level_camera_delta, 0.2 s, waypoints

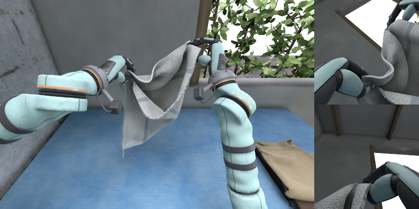R 102 95 444, -58 -7 81, 39 -90 20, 0, tips 13 32 104, 18 44 104, 3 41 106. L -78 170 411, 29 64 71, -25 77 -59, 0, tips 15 -37 103, 18 -48 105, 6 -48 104. Base. Head 0 26. Camera 1386, 0 55 84, 100 0 0

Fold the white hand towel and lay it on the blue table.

R498489496495508489500t505538475i498476485m501484490 L499513502500505500500t504466477i498527484m499511494 B500500500
